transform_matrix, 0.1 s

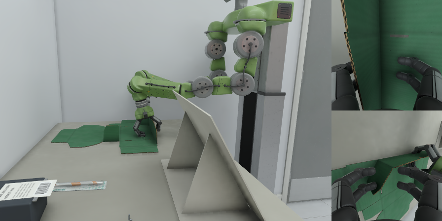R 495 -139 66, -2 57 -82, 1 82 57, 43, tips 18 -29 130, 18 30 131, -18 30 130, -18 -31 130. L 488 54 7, -24 0 -97, 97 0 -24, 41, tips 19 29 130, 18 -28 130, -18 -28 130, -18 29 130. Base. Camera 604 1213 364, -16 -97 -20, -99 16 1
right matrix: -1.000 0.012 -0.024 0.495 -0.004 0.819 0.574 -0.139 0.027 0.574 -0.819 0.066; gripper: 0.043; thumb: 0.018 -0.029 0.130; index: 0.018 0.030 0.131; middle: -0.018 0.030 0.130; ring: -0.018 -0.031 0.130
left matrix: -0.002 0.970 -0.243 0.488 1.000 0.002 0.001 0.054 0.001 -0.243 -0.970 0.007; gripper: 0.041; thumb: 0.019 0.029 0.130; index: 0.018 -0.028 0.130; middle: -0.018 -0.028 0.130; ring: -0.018 0.029 0.130
base: 0.000 0.000 0.000

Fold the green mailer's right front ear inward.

right matrix: -1.000 0.005 -0.009 0.515 -0.001 0.817 0.576 -0.111 0.010 0.576 -0.817 0.064; thumb: 0.018 -0.029 0.131; index: 0.018 0.029 0.131; ring: -0.018 -0.030 0.130
left matrix: 0.002 0.953 -0.303 0.483 1.000 -0.001 0.004 0.055 0.004 -0.303 -0.953 -0.011; gripper: 0.042; thumb: 0.019 0.034 0.133; index: 0.018 -0.025 0.129; middle: -0.018 -0.024 0.129; ring: -0.018 0.036 0.135
